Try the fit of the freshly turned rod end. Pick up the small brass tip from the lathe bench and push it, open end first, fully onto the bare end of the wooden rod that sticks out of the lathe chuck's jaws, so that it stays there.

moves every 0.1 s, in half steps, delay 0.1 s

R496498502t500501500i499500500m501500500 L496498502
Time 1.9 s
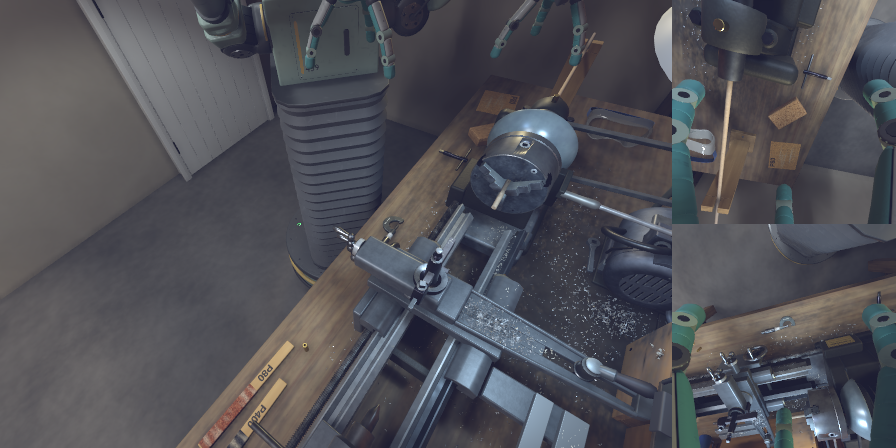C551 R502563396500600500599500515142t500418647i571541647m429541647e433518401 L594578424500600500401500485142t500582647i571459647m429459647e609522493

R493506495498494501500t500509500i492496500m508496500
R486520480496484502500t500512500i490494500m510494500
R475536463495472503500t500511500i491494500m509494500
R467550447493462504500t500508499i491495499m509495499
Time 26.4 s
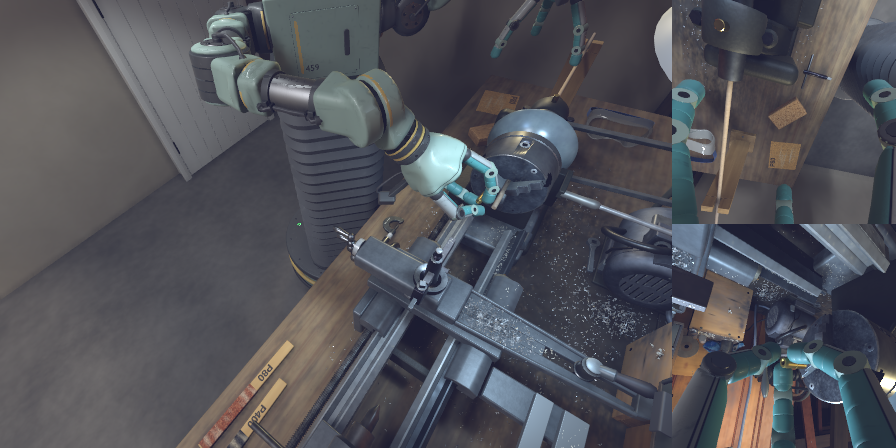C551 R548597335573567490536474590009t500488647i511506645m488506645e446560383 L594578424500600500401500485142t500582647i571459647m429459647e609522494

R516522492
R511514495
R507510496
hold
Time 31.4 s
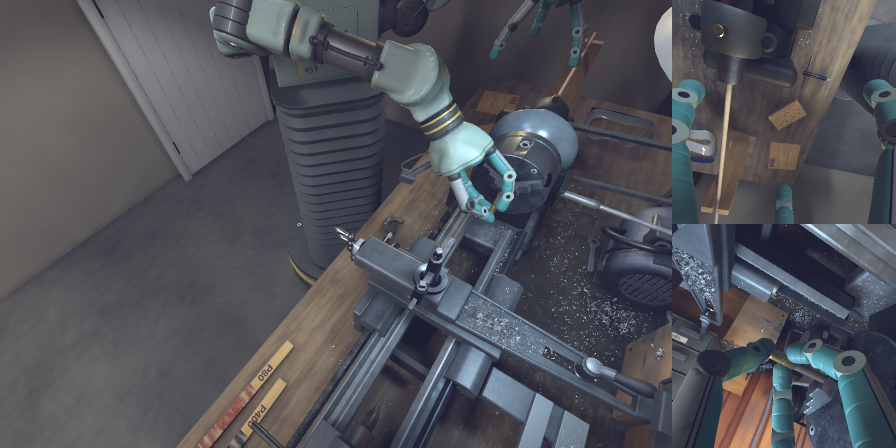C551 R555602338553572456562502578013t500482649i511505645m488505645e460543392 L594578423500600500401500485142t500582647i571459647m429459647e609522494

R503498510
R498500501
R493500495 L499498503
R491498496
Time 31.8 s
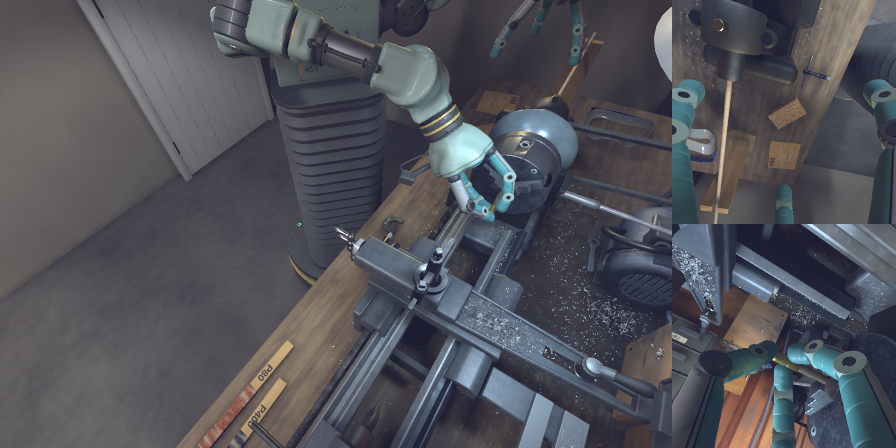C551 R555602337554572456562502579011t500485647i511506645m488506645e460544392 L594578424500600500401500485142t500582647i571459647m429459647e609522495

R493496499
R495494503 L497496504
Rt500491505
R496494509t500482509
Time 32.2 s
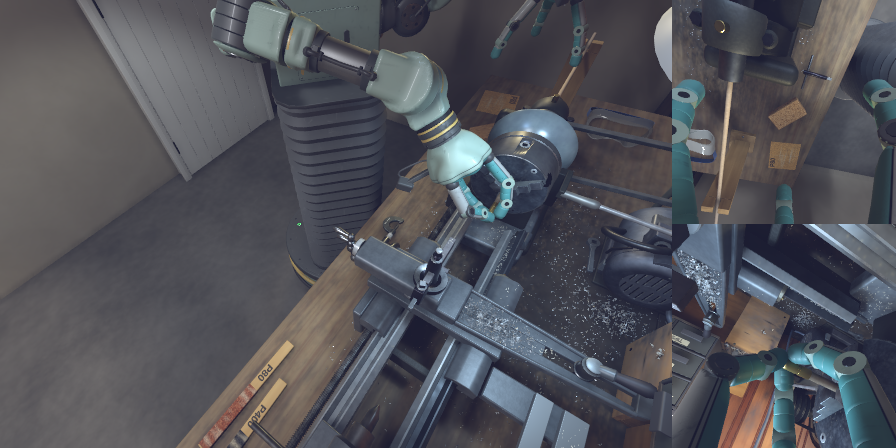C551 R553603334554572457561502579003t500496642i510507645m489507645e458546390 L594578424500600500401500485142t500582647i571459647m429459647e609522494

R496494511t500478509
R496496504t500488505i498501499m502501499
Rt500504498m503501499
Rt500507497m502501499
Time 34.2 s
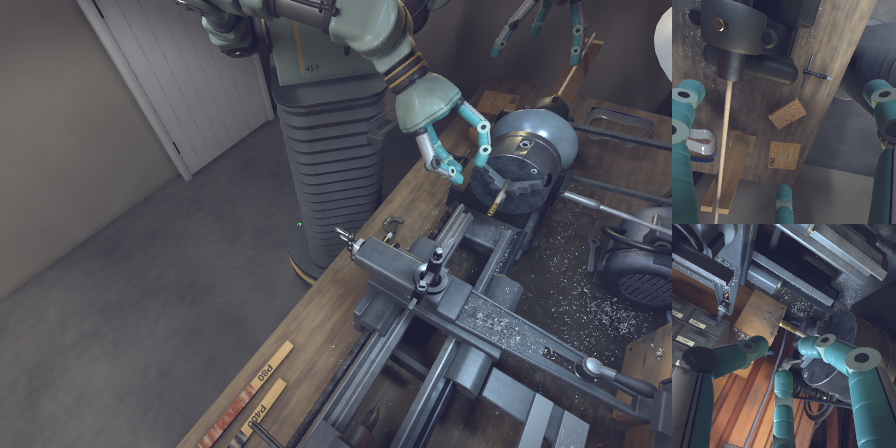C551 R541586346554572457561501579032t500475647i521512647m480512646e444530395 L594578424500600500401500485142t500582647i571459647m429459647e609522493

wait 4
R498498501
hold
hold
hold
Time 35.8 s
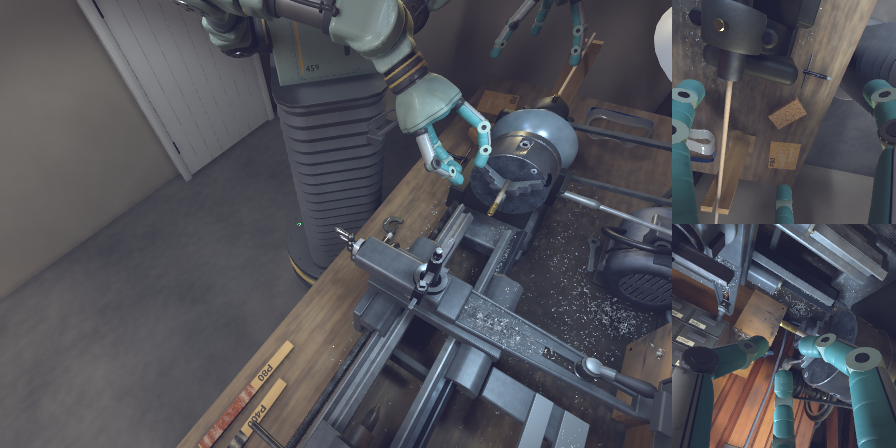C551 R542586346554572457561501579032t500475647i521512647m480512646e444530394 L594578424500600500401500485142t500582647i571459647m429459647e609522494

done
